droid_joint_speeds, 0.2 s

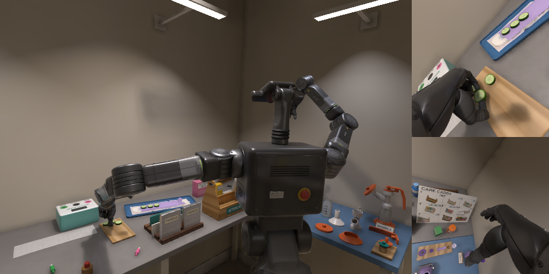R joints 124 44 -70 75 -97 106 -150, 480 -292 563, 0 0 -100, 100 0 0, 96, tips 15 -12 123, 21 106 124, 4 106 125, -13 107 122, -28 104 102. L joints 101 111 -126 82 108 -28 -26, 253 691 37, 2 0 -100, -97 -25 -2, 14, tips 17 -25 107, 17 -65 108, 6 -43 72, -10 -41 64, -21 -39 58. Torso joints 372. Base. Camera -797 386 597, 98 -13 -13, -13 -99 3

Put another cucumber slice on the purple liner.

[0.00, 0.00, 0.00, 0.00, 0.00, 0.00, 0.00, 0.00, 0.000, 0.000, 0.000, 0.000, 0.000, 0.000, 0.000, 0.000, 0.000, 0.000, 0.000, 0.000, 0.000, 0.000, 0.000, -0.35, -0.25, 0.20, 0.27, -0.45, 0.19, 0.76, 0.86, 0.000, 0.000, 0.000, 0.000, 0.000, 0.000, 0.000, 0.000, 0.000, 0.000, 0.005, 0.007, 0.000, 0.000, 0.000, 0.000, 0.000, 0.000, 0.00]
